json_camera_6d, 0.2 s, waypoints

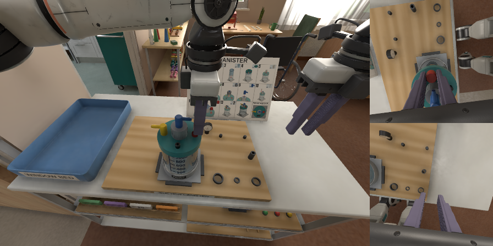R 293 15 356, 0 71 71, 100 5 -5, 29. L 37 8 380, 0 71 71, -6 71 -71, 24. Base. Head 3 45. Camera 506, 0 -71 -71
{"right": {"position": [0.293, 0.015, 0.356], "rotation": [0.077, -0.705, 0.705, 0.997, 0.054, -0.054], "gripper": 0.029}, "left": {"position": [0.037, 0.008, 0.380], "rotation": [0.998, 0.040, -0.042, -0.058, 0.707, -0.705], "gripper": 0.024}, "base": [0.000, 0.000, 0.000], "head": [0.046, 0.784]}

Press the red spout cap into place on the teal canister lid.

{"right": {"position": [0.293, 0.015, 0.356], "rotation": [0.078, -0.705, 0.705, 0.997, 0.054, -0.057], "gripper": 0.029}, "left": {"position": [0.037, 0.008, 0.380], "rotation": [0.998, 0.040, -0.042, -0.058, 0.708, -0.704], "gripper": 0.000}, "base": [0.000, 0.000, 0.000], "head": [0.044, 0.783]}
